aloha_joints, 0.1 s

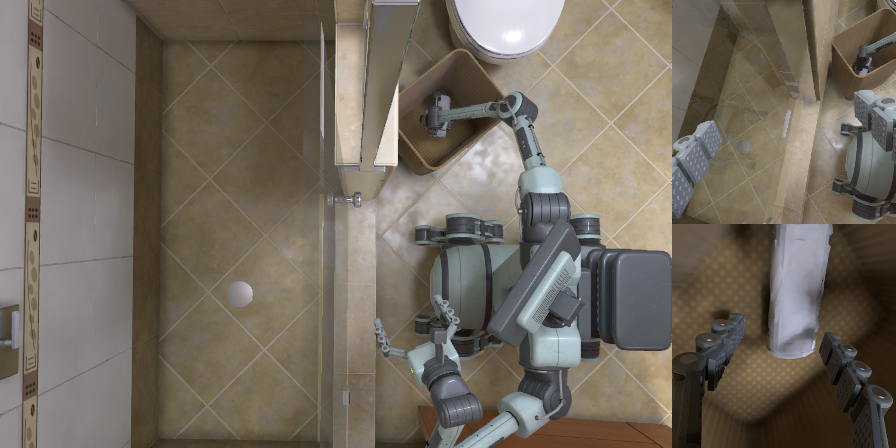R joints -1 55 -47 59 -118 42 -73, 236 -553 95, -14 -10 -99, -96 27 11, 72. L joints 115 26 -44 95 -71 101 17, 418 -9 1062, 30 -60 -75, -93 -37 -8, 116. Torso joints 76. Camera 524 -162 2293, 3 -1 -100, -100 -1 -3
[2.006, 0.447, -0.767, 1.656, -1.242, 1.763, 0.289, 1.00, -0.025, 0.958, -0.827, 1.036, -2.059, 0.740, -1.270, 0.62, 0.076]

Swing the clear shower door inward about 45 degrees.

[2.010, 0.423, -0.810, 1.691, -1.308, 1.737, 0.313, 0.66, -0.081, 1.104, -0.810, 1.242, -2.044, 0.781, -1.173, 0.62, 0.076]
